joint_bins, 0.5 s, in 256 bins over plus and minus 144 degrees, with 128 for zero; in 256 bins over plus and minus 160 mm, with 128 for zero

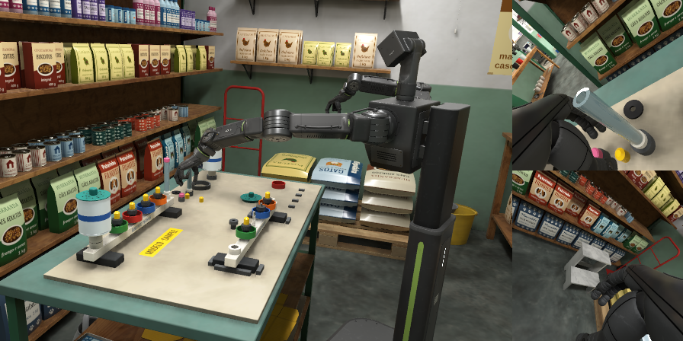R joints 131 74 -122 104 77 -67 44, 532 -400 265, 0 0 -100, 98 -21 0, 43, tips 12 12 104, 20 67 105, 6 67 106, -8 33 56, -18 33 50. L joints 91 42 -117 51 73 -47 63, 680 446 73, 0 0 -100, -79 -62 0, 31, tips 13 -17 104, 20 -61 106, 5 -62 105, -8 -34 56, -18 -33 50. Torso joints 752. Base. Camera -483 1581 598, 57 -77 -28, -79 -61 5

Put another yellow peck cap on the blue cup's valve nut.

128 128 128 128 128 128 128 134 128 128 128 128 128 128 128 128 128 128 128 128 128 128 128 125 127 128 125 128 130 128 99 128 128 128 128 128 128 128 128 128 128 128 128 128 128 128 128 128 128 128
